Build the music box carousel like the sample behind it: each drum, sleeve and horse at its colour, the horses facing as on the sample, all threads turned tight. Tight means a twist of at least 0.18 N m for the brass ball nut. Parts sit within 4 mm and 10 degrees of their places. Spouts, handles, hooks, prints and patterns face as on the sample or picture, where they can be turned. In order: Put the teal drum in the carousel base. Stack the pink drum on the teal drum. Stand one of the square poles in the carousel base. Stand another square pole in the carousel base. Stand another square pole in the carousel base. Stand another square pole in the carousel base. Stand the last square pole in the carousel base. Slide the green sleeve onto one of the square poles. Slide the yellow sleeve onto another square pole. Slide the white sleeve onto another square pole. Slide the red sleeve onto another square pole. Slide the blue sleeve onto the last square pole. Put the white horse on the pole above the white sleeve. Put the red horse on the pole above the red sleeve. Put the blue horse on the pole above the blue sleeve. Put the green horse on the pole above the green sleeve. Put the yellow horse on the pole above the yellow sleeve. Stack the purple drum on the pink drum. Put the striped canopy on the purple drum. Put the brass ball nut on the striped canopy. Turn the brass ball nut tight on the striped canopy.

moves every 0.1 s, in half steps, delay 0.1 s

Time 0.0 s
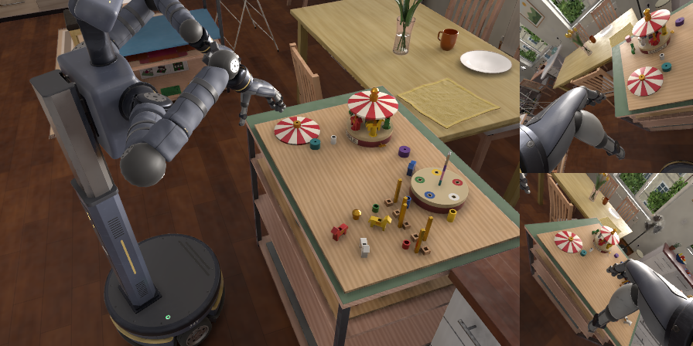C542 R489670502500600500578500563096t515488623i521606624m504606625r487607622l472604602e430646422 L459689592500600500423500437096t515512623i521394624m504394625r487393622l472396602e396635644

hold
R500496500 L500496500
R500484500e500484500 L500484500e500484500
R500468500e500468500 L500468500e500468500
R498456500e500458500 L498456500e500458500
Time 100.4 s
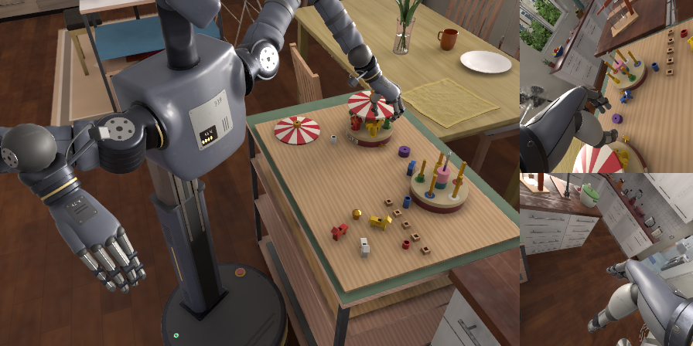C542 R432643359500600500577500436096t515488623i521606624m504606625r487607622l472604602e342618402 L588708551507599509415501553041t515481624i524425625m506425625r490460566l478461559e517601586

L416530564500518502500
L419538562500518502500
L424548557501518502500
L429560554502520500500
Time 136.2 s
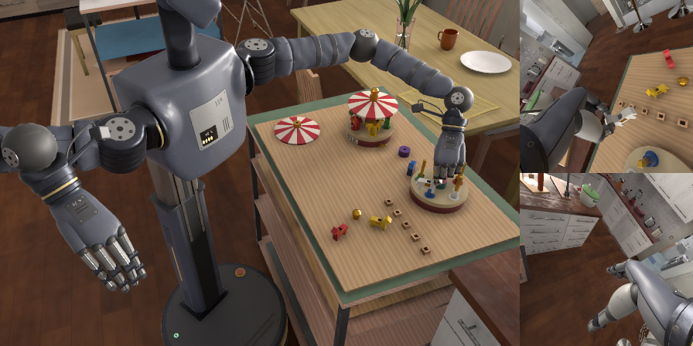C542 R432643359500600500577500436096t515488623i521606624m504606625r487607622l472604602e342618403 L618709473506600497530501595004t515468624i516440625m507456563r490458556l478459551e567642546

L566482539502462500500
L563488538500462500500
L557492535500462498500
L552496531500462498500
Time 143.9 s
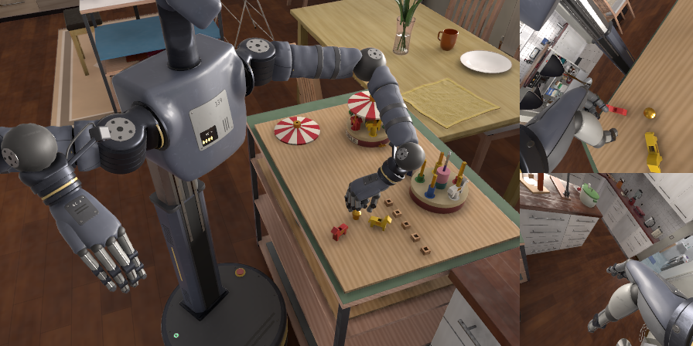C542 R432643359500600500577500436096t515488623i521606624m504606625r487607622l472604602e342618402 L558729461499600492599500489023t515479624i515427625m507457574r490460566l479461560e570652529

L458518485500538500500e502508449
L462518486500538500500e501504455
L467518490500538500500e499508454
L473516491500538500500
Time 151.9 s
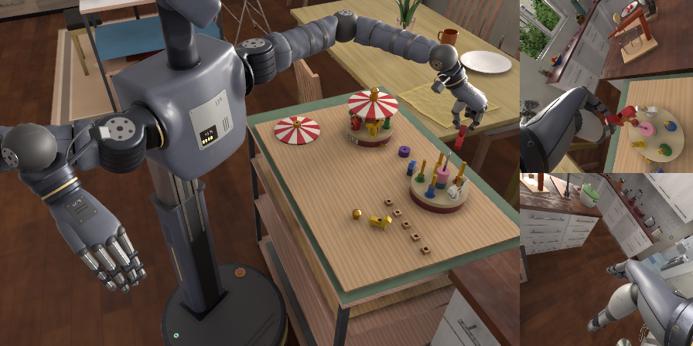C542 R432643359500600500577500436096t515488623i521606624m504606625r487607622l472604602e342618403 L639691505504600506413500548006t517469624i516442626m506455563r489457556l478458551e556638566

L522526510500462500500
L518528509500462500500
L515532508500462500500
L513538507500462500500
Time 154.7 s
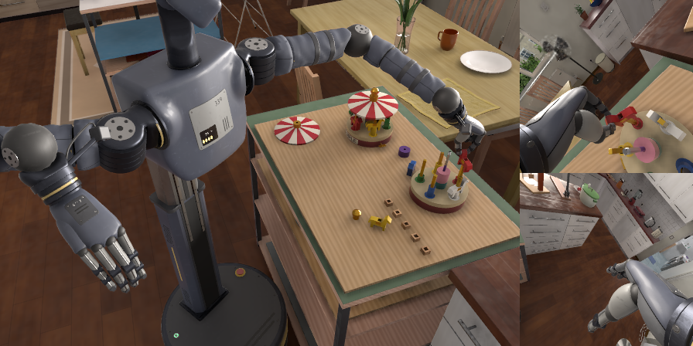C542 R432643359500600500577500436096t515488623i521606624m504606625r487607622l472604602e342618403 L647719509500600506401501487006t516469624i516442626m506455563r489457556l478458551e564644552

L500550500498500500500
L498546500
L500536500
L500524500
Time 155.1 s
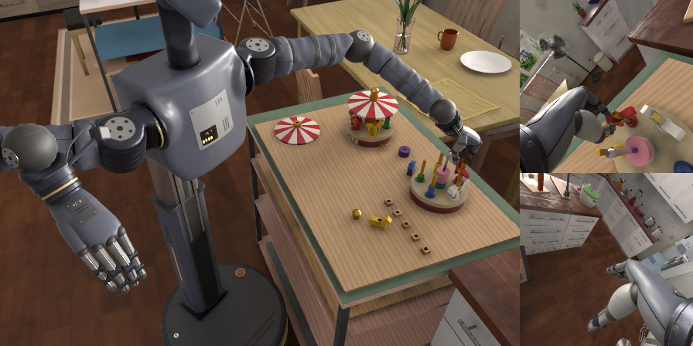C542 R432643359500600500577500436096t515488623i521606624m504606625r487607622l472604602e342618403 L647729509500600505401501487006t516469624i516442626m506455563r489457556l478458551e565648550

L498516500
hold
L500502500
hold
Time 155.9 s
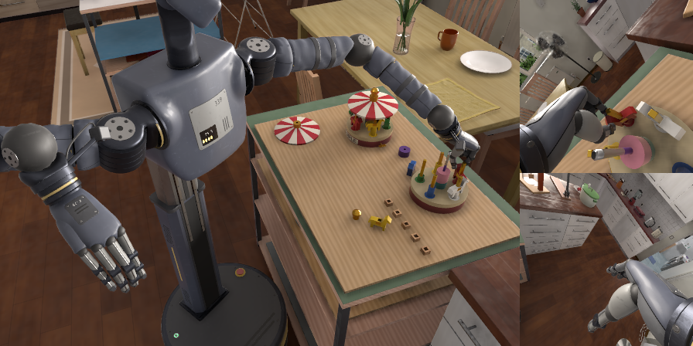C542 R432643359500600500577500436096t515488623i521606624m504606625r487607622l472604602e342618403 L647732509500600505401501487006t516469624i516441626m506455563r489457556l478458551e565649549

L500494500t500502500i500498500
L500480500502502500500t500503500i500497500
L496462501502506500500t500504500i500496500
L481448510500518500500t500504500i499493500m500501505r500502504l501502503
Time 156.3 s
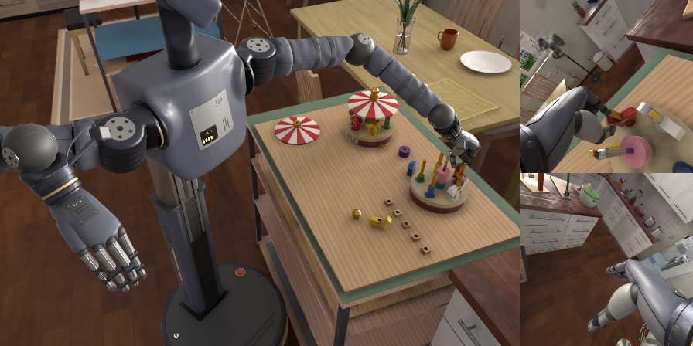C542 R432643359500600500577500436096t515488623i521606624m504606625r487607622l472604602e342618403 L647729509500600506401501488010t516472624i516438626m506455563r489457556l478458551e564647551

L464442520500530500500t500502500m500501504r500501503l500501503
L440448533500536502500m500501508r500502506l501502505
L422460540500536502500m500500505r500500504l500501503
L412482546500536500500m500499504r500500504
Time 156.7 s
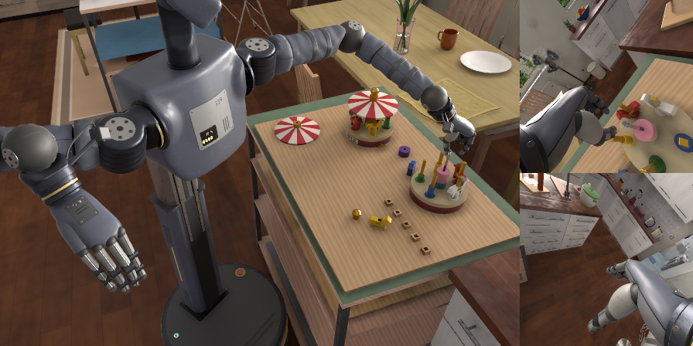C542 R432643359500600500577500436096t515488623i521606624m504606625r487607622l472604602e342618403 L637717514501600506401501511015t515475624i515432626m506457570r490459561l478460555e554642568

L410508546502538500500m500500502r500500502l500500502
L422542540501538502500m500500502r500500502
L439568530500534502500m500500502r500500502l501500502
L462582519500528502500m500500502
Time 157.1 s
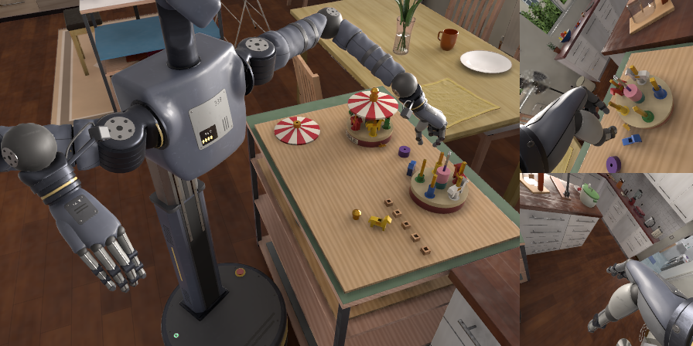C542 R432643359500600500577500436096t515488623i521606624m504606625r487607622l472604602e342618403 L619721523503600507407501538016t515475624i515432626m506457573r490459564l478460557e543640581

L481582510500522502500r500501501l501500501
L493562502l501500501
L498538500r500501501
L500516502
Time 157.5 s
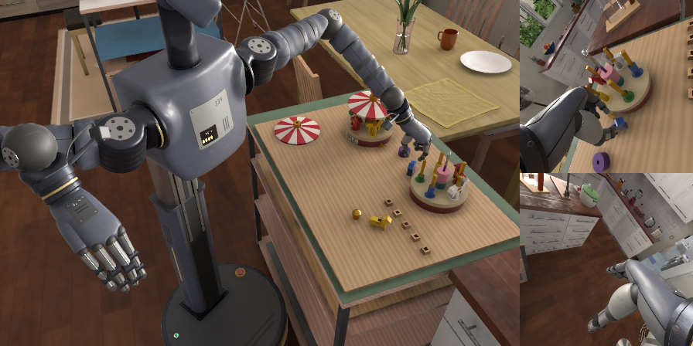C542 R432643359500600500577500436096t515488623i521606624m504606625r487607622l472604602e342618403 L616735525503600506413500549016t515475624i515432626m506457574r490459566l479461559e545641579

hold
L500498500
hold
L500502500
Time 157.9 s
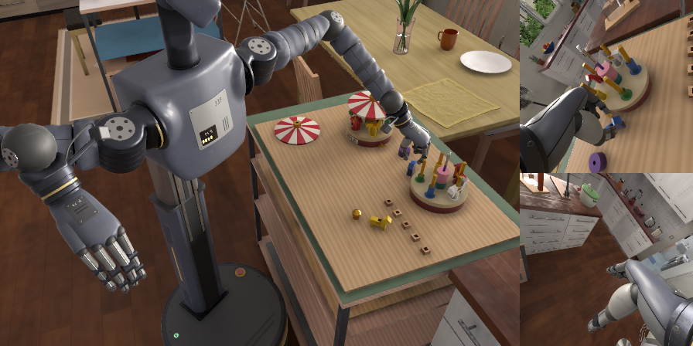C542 R432643359500600500577500436096t515488623i521606624m504606625r487607622l472604602e342618403 L615738525503600506413500549016t515475624i515432626m506457574r490460566l479461559e546642578

L500508500
L500514500
L500520500
L500522500
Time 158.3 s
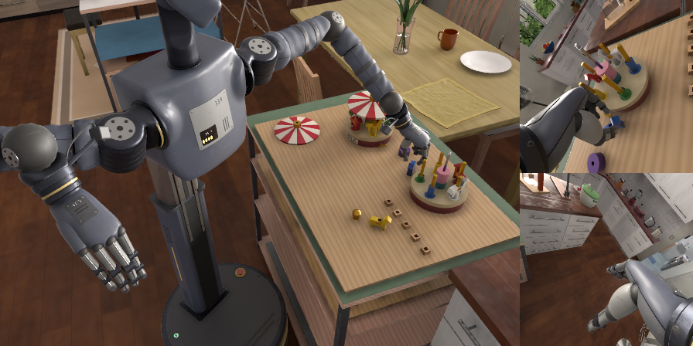C542 R432643359500600500577500436096t515488623i521606624m504606625r487607622l472604602e342618403 L615739525503600506413500549016t515475624i515432626m506457574r490460566l479461559e546642577

L500518500
L500512500
hold
hold
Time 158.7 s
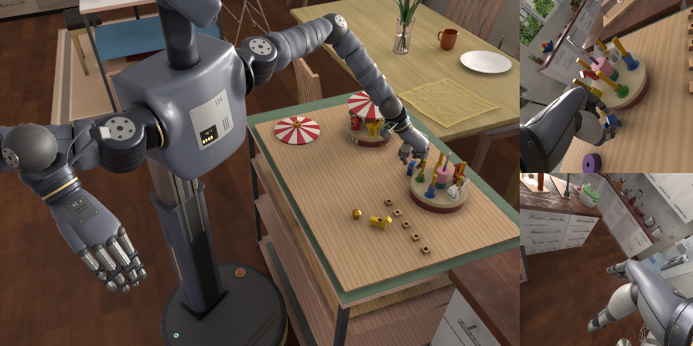C542 R432643359500600500577500436096t515488623i521606624m504606625r487607622l472604602e342618403 L616743525503600506413500549016t515475624i515432626m506457574r490460566l479461559e548643576

hold
L500500500t500495500i500507499
L500502500
Li500506500
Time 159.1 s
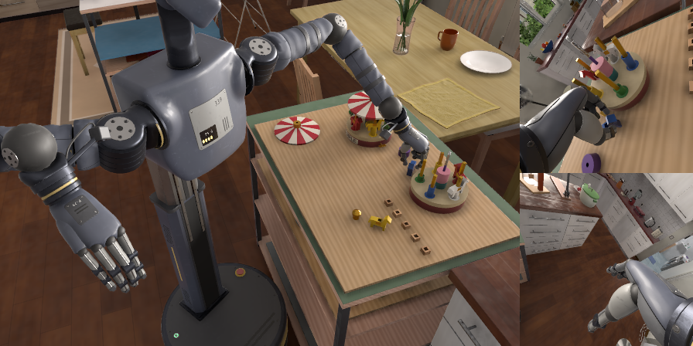C542 R432643359500600500577500436096t515488623i521606624m504606625r487607622l472604602e342618403 L615743525503600506413500549010t516471624i516437625m506457574r490460566l479461559e548643575

L500502500t499496500i500504500
L500502500i500505500
Lt500501500
Lt501497499i501505499m500500499r500500499
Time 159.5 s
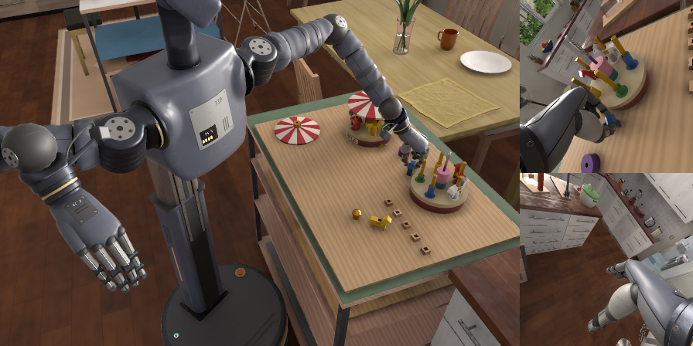C542 R432643359500600500577500436096t515488623i521606624m504606625r487607622l472604602e342618403 L615744525503600506413500549006t515469625i515440626m506457574r490460566l479461559e548644575

Lt501491497i501508497m500500497r500500497l500500498
L500498500t501487496i501510496
L500486500m500500497r500500497l501500497
L500468500502496500500i502511496m500500497r500500497
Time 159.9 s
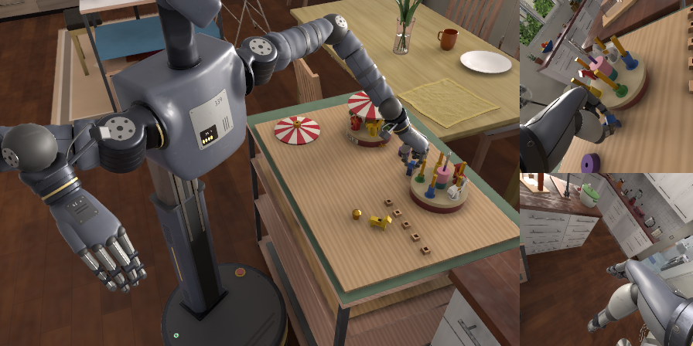C542 R432643359500600500577500436096t515488623i521606624m504606625r487607622l472604602e342618403 L615743525503600506413500549005t515469624i516441625m506456572r490460564l479461557e548644575

L500442498502488500500t501489497m500500497r500500497l501499498
L501418494500480500500m500500497r500500497l500500498
L503406488500476500500
L505400481500472500500m500500497r500499497l500500498
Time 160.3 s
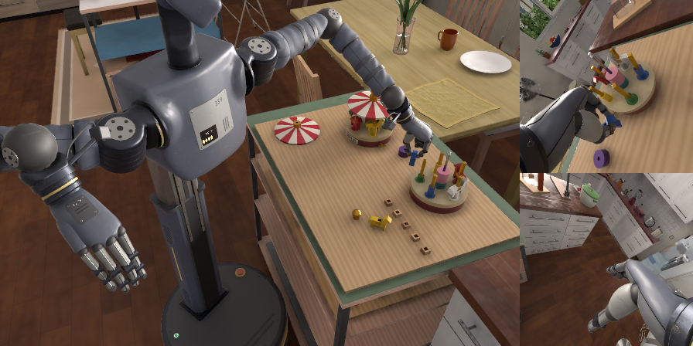C542 R432643359500600500577500436096t515488623i521606624m504606625r487607622l472604602e342618403 L616729524503600507408500539005t515468624i516441625m506456568r490460560l479460554e544640579

L507404471500466500500
L509414463500464500500m500500497r500499498l500499498
L511430455500464500500
L512446451500464500500
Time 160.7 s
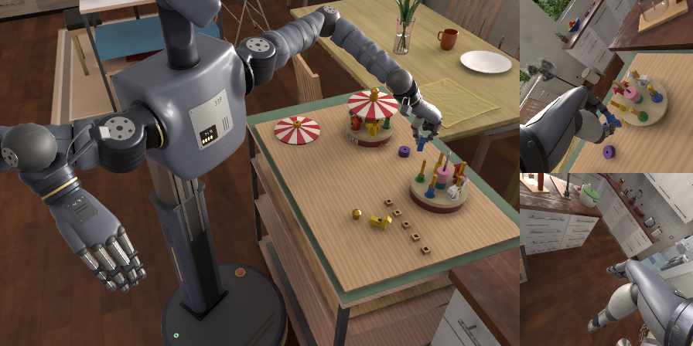C542 R432643359500600500577500436096t515488623i521606624m504606625r487607622l472604602e342618403 L618708516501600507401500511005t515469624i516441625m507456564r490459557l478459552e545639578

L513462450502464500500m500499498r500499499l500499499
L515474448502464500500
L516486444500464500500e553506435
L514496444500464500500r499499499e550502430
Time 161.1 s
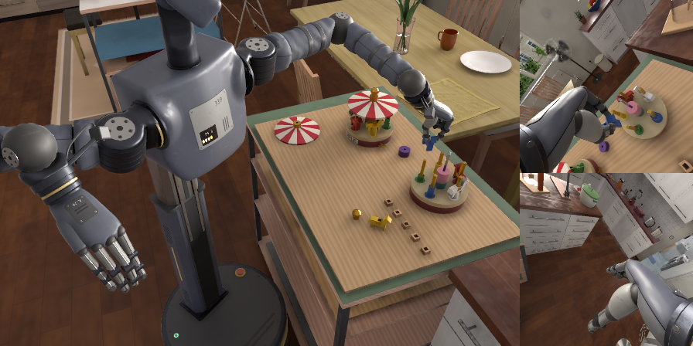C542 R432643359500600500577500436096t515488623i521606624m504606625r487607622l472604602e342618403 L621701504499600507401500484005t515468624i516441625m507455563r490458557l478458551e556641567

L514504446500464500500
L513512450500464500500
L512518453502464500500
L511522457502464500500
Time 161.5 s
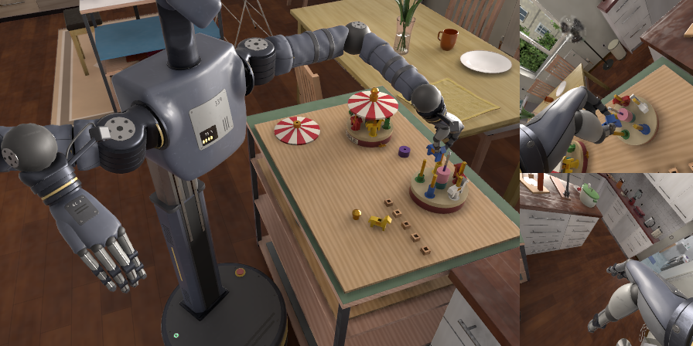C542 R432643359500600500577500436096t515488623i521606624m504606625r487607622l472604602e342618403 L623703493497600506410500457005t515468624i516441625m507455563r490458556l478458551e565643551

L507524465500464500500
L505524472500464500500
L504524483500466500500
L502524490500472498500
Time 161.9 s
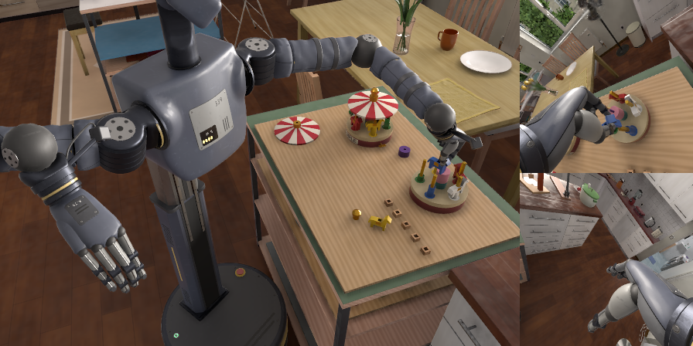C542 R432643359500600500577500436096t515488623i521606624m504606625r487607622l472604602e342618403 L625709487495600505424500435005t515468624i516441625m507455563r489458556l478458551e569647537

L501524496500484498500
L500524500
L500516502
hold
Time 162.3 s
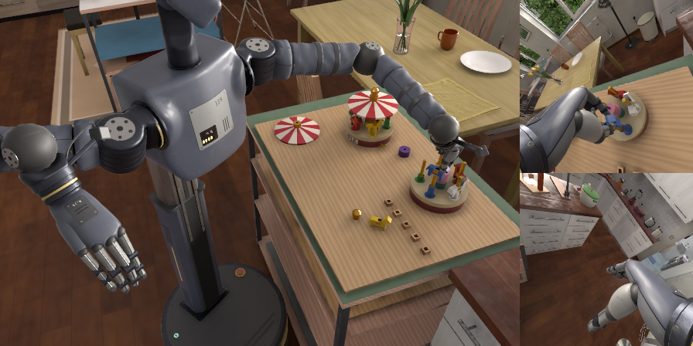C542 R432643359500600500577500436096t515488623i521606624m504606625r487607622l472604602e342618403 L625714486495600505429500429005t515468624i516441625m507455563r489458556l478458551e569649534

Lt502489497r500499500
hold
L500500500500500502500
L501502502501496502500
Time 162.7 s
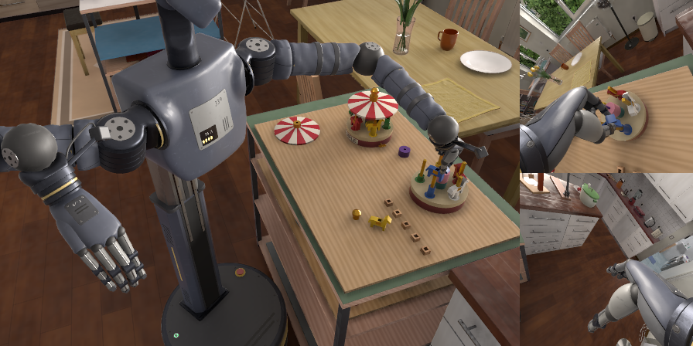C542 R432643359500600500577500436096t515488623i521606624m504606625r487607622l472604602e342618403 L625714486495600505429500429005t516469624i516441625m507455563r490457556l478458551e569649534

L501506502503494503500
L502510500503496503500
L500512500
L500512500
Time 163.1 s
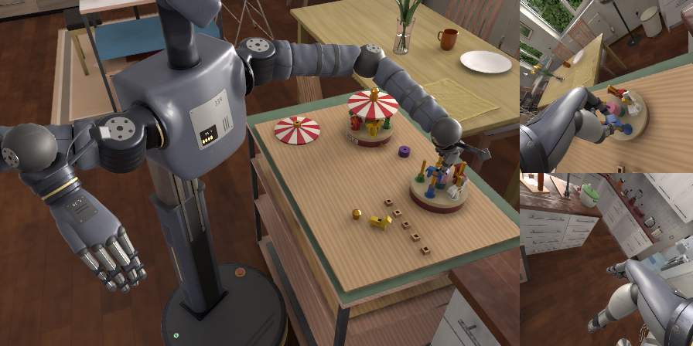C542 R432643359500600500577500436096t515488623i521606624m504606625r487607622l472604602e342618403 L625715487493600507431500427005t516469624i516441625m507455563r490457556l478458551e570650532

L500510500
hold
hold
hold
L500514500e501498496
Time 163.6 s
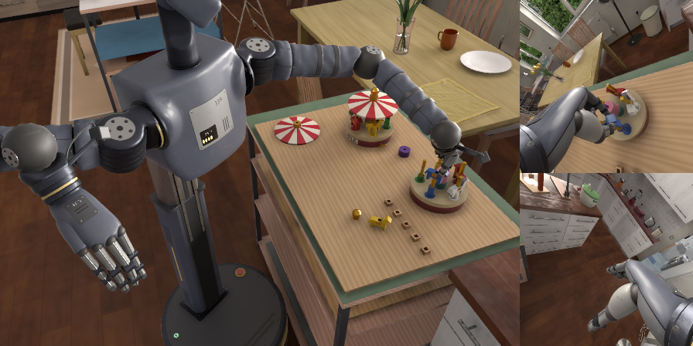C542 R432643359500600500577500436096t515488623i521606624m504606625r487607622l472604602e342618403 L625717487493600507431500427005t516469624i516441625m507455563r490457556l478458551e570651532

L500528500
L500538500
L500540500
L500532502
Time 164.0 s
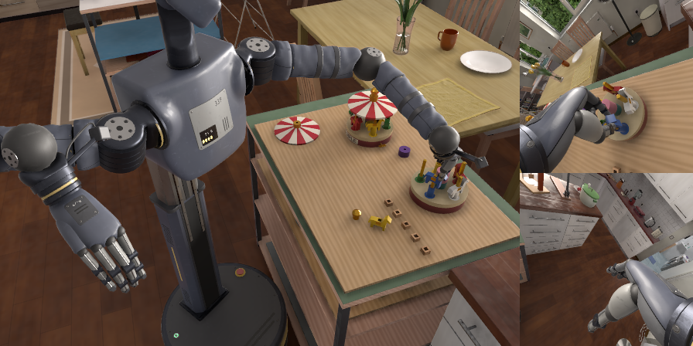C542 R432643359500600500577500436096t515488623i521606624m504606625r487607622l472604602e342618403 L625722486493600507431500427005t516469624i516441625m507455563r490457556l478458551e570652531

L500520502
L498508500
hold
hold
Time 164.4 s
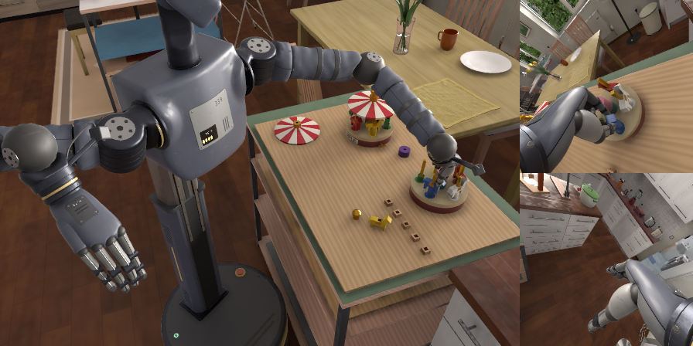C542 R432643359500600500577500436096t515488623i521606624m504606625r487607622l472604602e342618403 L625727487493600507431500427005t516469624i516441625m507455563r490457556l478458551e569654530

L500500500
Lt501491498i501508498
Lt500497499i500503499
L500498500t500501500i500499500
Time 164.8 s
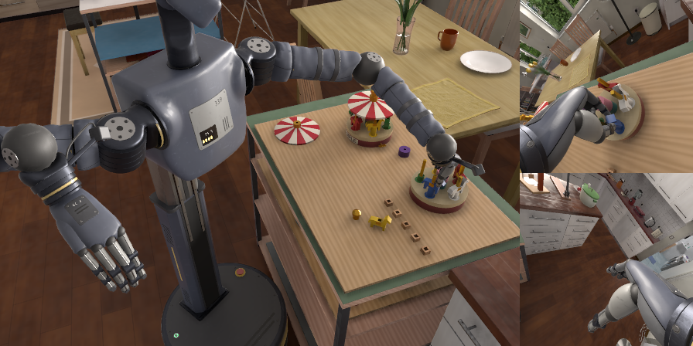C542 R432643359500600500577500436096t515488623i521606624m504606625r487607622l472604602e342618403 L625727487493600507431500427006t516469624i516441626m507455563r490457556l478458551e569654530

L500496500t500502500i500498500
L500494500t500503500i500497500
L500478500t500504500i500496500
L500458502500498500500t500505500i500493500m500501505r500502503l501502504
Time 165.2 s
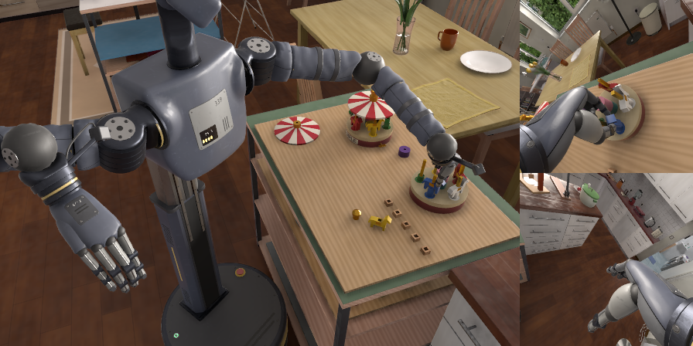C542 R432643359500600500577500436096t515488623i521606624m504606625r487607622l472604602e342618403 L625727487493600507431500427009t516471624i516439626m507455563r490457556l478458551e569654530

L503430513500492502500t500503500m500501504r500503504l500501503
L506410526499486504500i499496500m500501509r500502506l501502505e503458519
L507408545499484504500m500500506l500500503
L511416565499482504500m500500502l500500503
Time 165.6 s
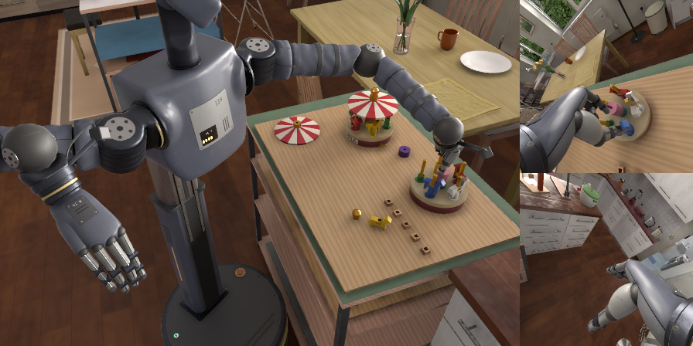C542 R432643359500600500577500436096t515488623i521606624m504606625r487607622l472604602e342618403 L626712489492599506436499423016t515475624i516432626m507457568r490460561l478460555e570648533

L511432581499482506500m500500502r500500502l500500502
L512448594499484506500r500500502
L510462601499486504500r500500502l501500501
L505472604499486504500m499500502r500500502l501500501
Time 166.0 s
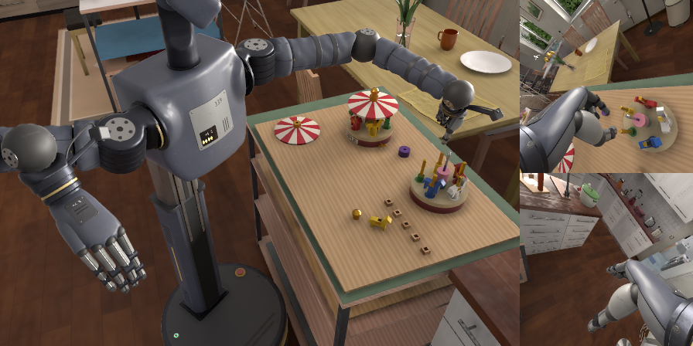C542 R432643359500600500577500436096t515488623i521606624m504606625r487607622l472604602e342618403 L628696509487599503447496415017t515475624i515431626m507457573r490460564l478461558e566641548

L502480608500486502500
L498488609500486502500
L494494608497486503500l500500501
L491500609497488503500
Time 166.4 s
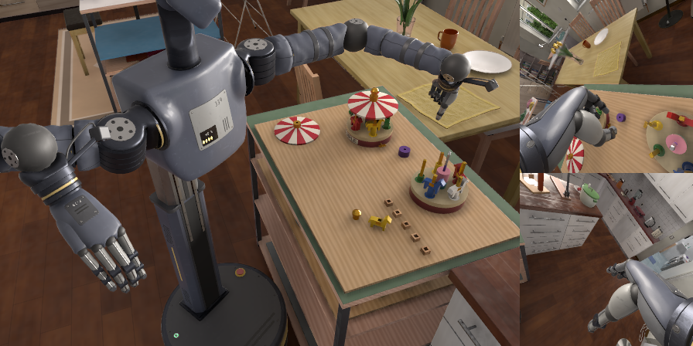C542 R432643359500600500577500436096t515488623i521606624m504606625r487607622l472604602e342618403 L628692529485599501456494411017t515475624i515431626m506457574r490460566l479461559e561640558

L487506608500488502500
L482510607500488502500
L476512605500488502500
L472514604500488502500
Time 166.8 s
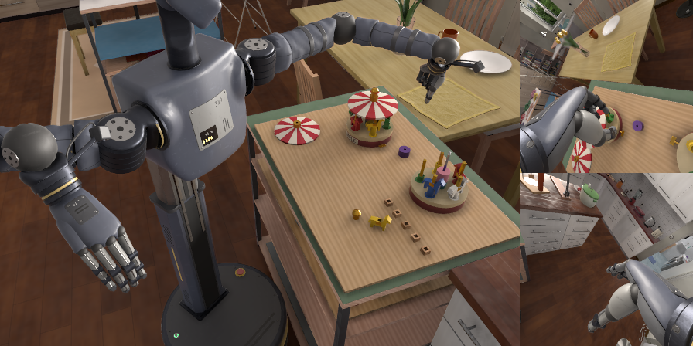C542 R432643359500600500577500436096t515488623i521606624m504606625r487607622l472604602e342618403 L625693553483599498464492407017t515475624i515431626m506457574r490460566l478461560e553640570

L471520602498488501500
L467522601498488501500
L461524599499488504500
L457528597499488504500
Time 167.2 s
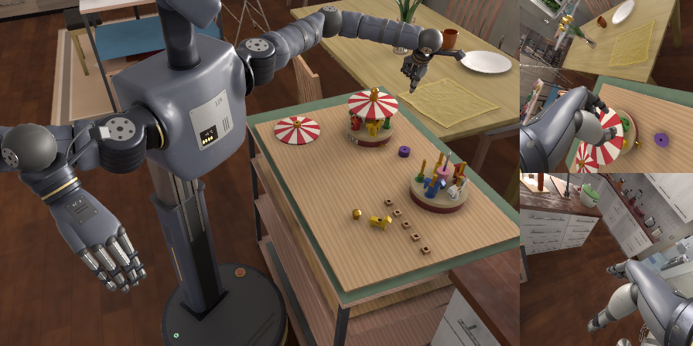C542 R432643359500600500577500436096t515488623i521606624m504606625r487607622l472604602e342618403 L618698578482598494474490404017t515475624i515431626m506457574r490460566l478461560e542638582

L456530594498486501500
Re500498500 L452532593498486501500e460498529
L449536590498488501500e460500527
L448540586498488501500e466498522
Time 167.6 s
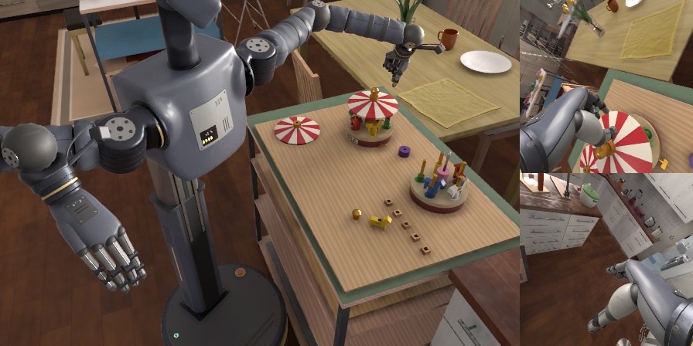C542 R432643359500600500577500436096t515488623i521606624m504606625r487607622l472604602e342618403 L609704597481598491483488402017t515475624i515431626m506457574r490460566l478461560e535637587

L446544583497484503500e471498517
L445546579497484503500
L446554575498482501500
L451564566497478503500
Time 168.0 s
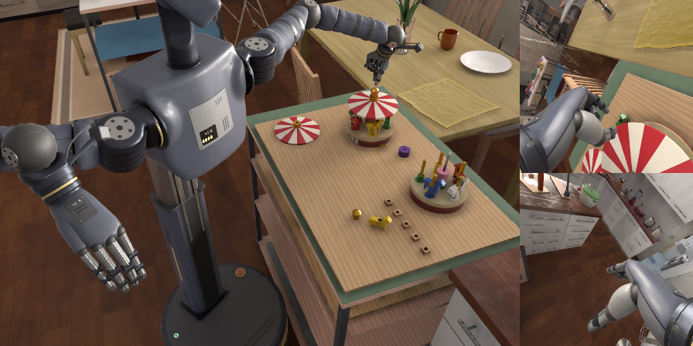C542 R432643359500600500577500436096t515488623i521606624m504606625r487607622l472604602e342617403 L595715617480597486496485401017t515475624i515431626m506457574r490460566l478461560e528637591

L467572543497482503500
L485574519498488501500
L497558505
L500534500500498500500
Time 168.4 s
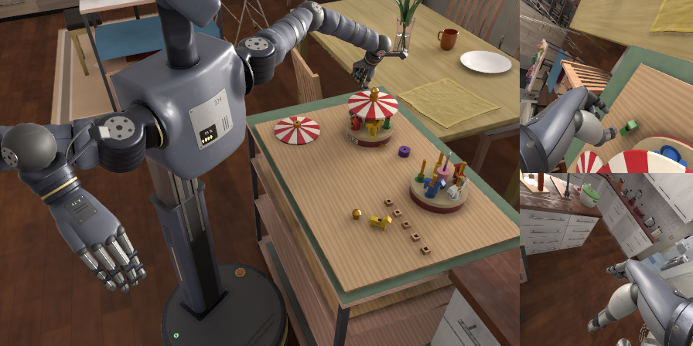C542 R432643359500600500577500436096t515488623i521606624m504606625r487607622l472604602e342618403 L589729625480596481507482402017t515475624i515431626m506457574r490460566l478461560e533639588

L500514500
hold
L498500500
hold
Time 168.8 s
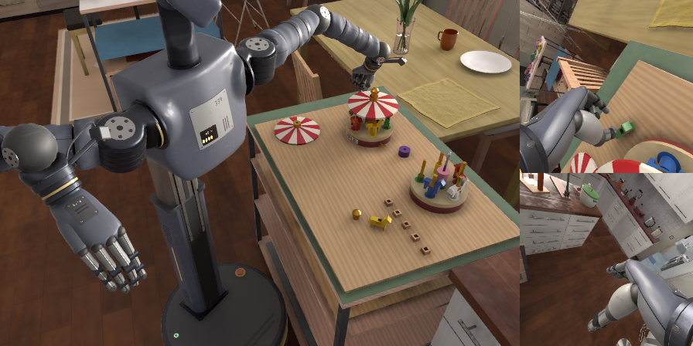C542 R432643359500600500577500436096t515488623i521606624m504606625r487607622l472604602e342617403 L589734625481596481508482402017t515475624i515431626m506457574r490460566l478461560e536640586

hold
L501504494
L502508490
L501512488
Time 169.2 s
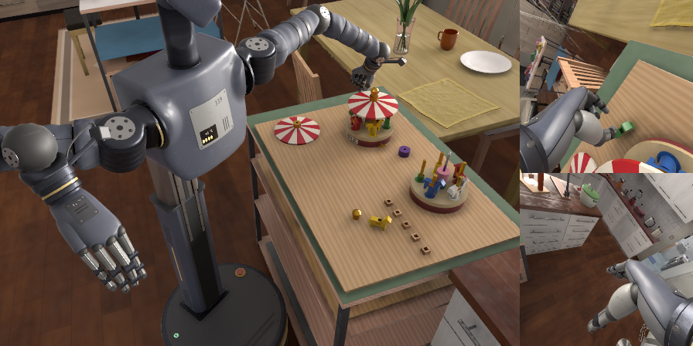C542 R432643359500600500577500436096t515488623i521606624m504606625r487607622l472604602e342617403 L589735624480596481508482402017t515475624i515431626m506457574r490460566l478461560e536640586

L501514488
L503514488
L503512488
L503514488
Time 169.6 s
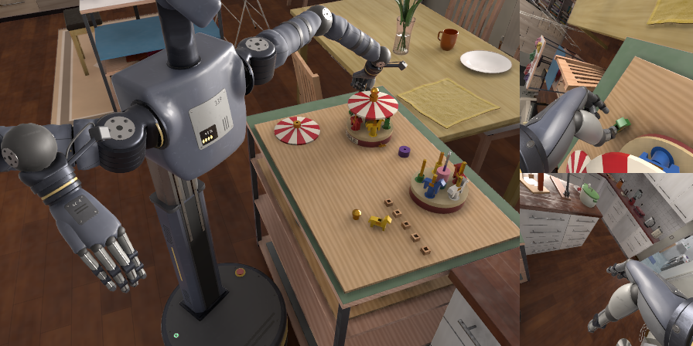C542 R432643359500600500577500436096t515488623i521606624m504606625r487607622l472604602e342617403 L590738622480596481508482402017t515475624i515431626m506457574r490460566l478461560e538640584

L503514488
L502514490
L501516494
L501516496
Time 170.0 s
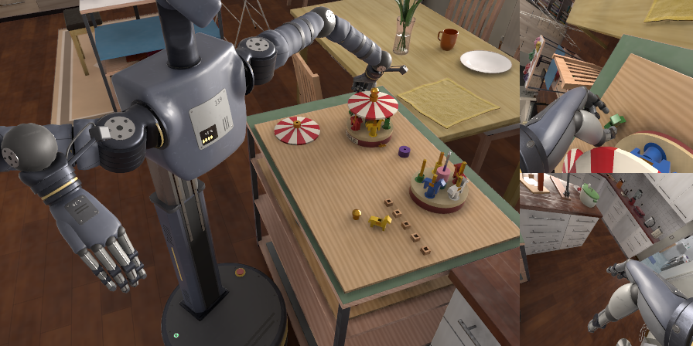C542 R432643359500600500577500436096t515488623i521606624m504606625r487607622l472604602e342617403 L590741619481596481508482402017t515475624i515431626m506457574r490460566l478461560e541641582

L501514496
L500508498
hold
hold
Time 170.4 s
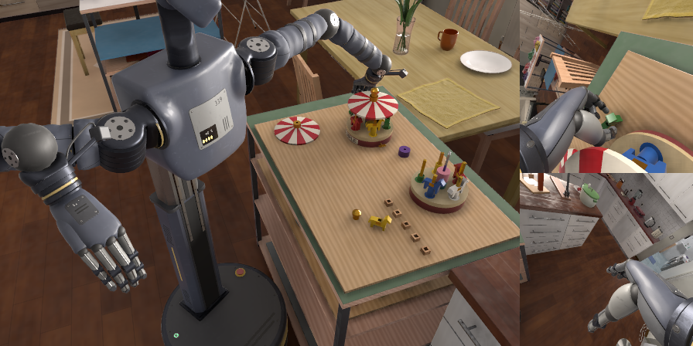C542 R432643359500600500577500436096t515488623i521606624m504606625r487607622l472604602e342617403 L591743619480596481508482402017t515475624i515431626m506457574r490460566l478461560e543642581

hold
L498502500t500496500i500506500
hold
L500502500i500506500
L500502500t500497501i501506500
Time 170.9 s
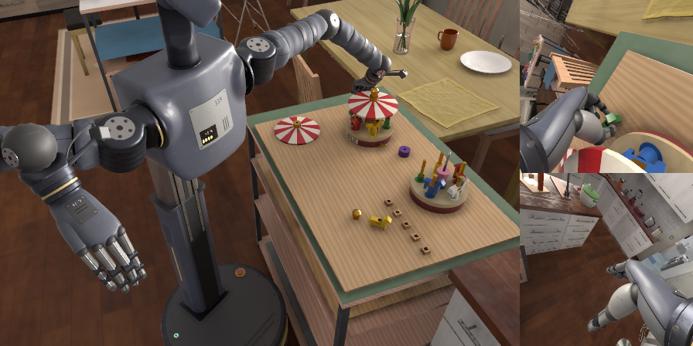C542 R432643359500600500577500436096t515488623i521606624m504606625r487607622l472604602e342617403 L590744619481596481508482402011t516472624i515436626m506457574r490460566l478461560e543642581

Lt500497501i501506500
Lt500496500i501506500
Lt500497499i500503499
Lt500493498i501507498m500500499r500500499l501500499
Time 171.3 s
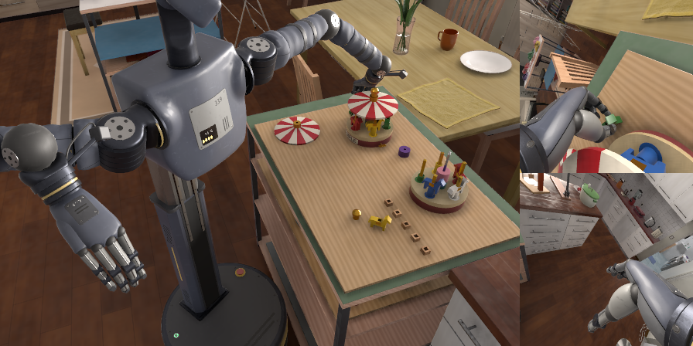C542 R432643359500600500577500436096t515488623i521606624m504606625r487607622l472604602e342617403 L590744619480596481508482402007t515470625i516440626m506457574r490460566l478461560e543642581

L500498502t500489497i501511496m501500497r500500497l501500497
L498486510t501488496i502512495
L495470521t501487497i502513496m500500497r500500497l501500497
Re500500500 L493448527i502512496m500500497r500500497e469478525
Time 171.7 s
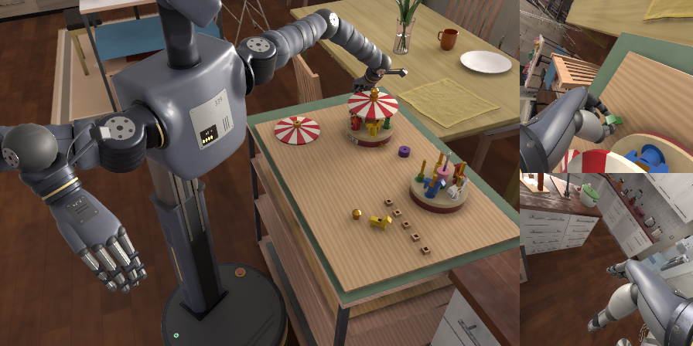C542 R432643359500600500577500436096t515488623i521606624m504606625r487607622l472604602e342617403 L590742620480596481508482402005t515469624i516442625m507457572r490460563l479461557e542642581

L494426525m500500497l500500498
L496410517m500500497r500500497l500500498
L499402504
L500398498500506500500t502488496m500500497r500499497l500499498
